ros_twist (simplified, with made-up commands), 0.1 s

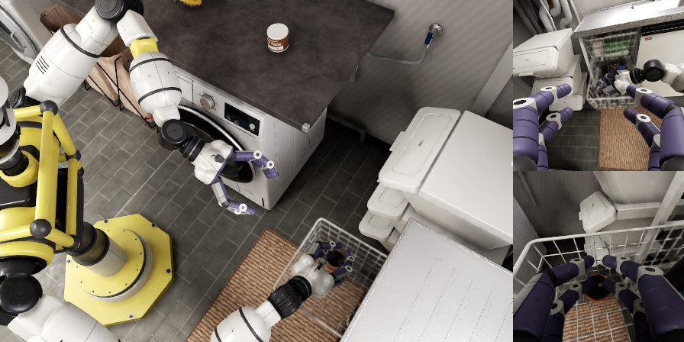R 1040 -323 107, 72 46 -51, 54 -84 1, 16, tips 29 -21 235, 29 21 235, -29 21 235, -29 -22 235. L 789 -137 415, 69 -53 -50, -68 -71 -19, 119, tips 29 73 234, 29 -72 235, -29 -72 235, -29 73 235. Camera 768 -734 1644, 2 48 -88, 98 -19 -8

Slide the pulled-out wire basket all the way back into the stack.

right_twist: {linear: {x: 0.000, y: 0.000, z: 0.053}, angular: {x: 0.00, y: 0.00, z: 0.00}}
right_gripper: {position: 0.017}
right_thumb: {thumb_x: 0.000, thumb_y: 0.000, thumb_z: 0.000}
right_index: {index_x: 0.000, index_y: 0.000, index_z: 0.000}
right_middle: {middle_x: 0.000, middle_y: 0.000, middle_z: 0.000}
right_ring: {ring_x: 0.000, ring_y: 0.000, ring_z: 0.000}
left_twist: {linear: {x: 0.000, y: 0.000, z: 0.000}, angular: {x: 0.00, y: 0.00, z: 0.00}}
left_gripper: {position: 0.120}
left_thumb: {thumb_x: 0.000, thumb_y: 0.000, thumb_z: 0.000}
left_index: {index_x: 0.000, index_y: 0.000, index_z: 0.000}
left_middle: {middle_x: 0.000, middle_y: 0.000, middle_z: 0.000}
left_ring: {ring_x: 0.000, ring_y: 0.000, ring_z: 0.000}
